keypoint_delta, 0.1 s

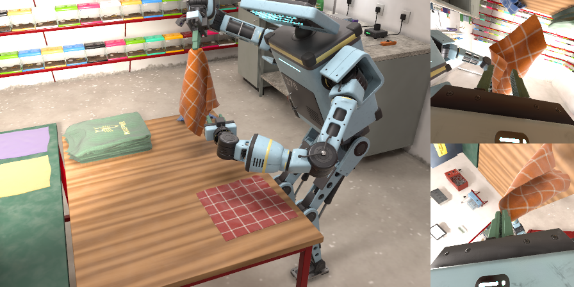R -80 446 1480, -5 68 -73, 28 71 65, 3. L -14 688 1369, -21 -3 98, -98 1 -21, 37. Base. Camera 1693, -1 50 86, 100 2 0

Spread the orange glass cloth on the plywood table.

R500500500499497497501503503 L471499504531499513533499497 B500500500
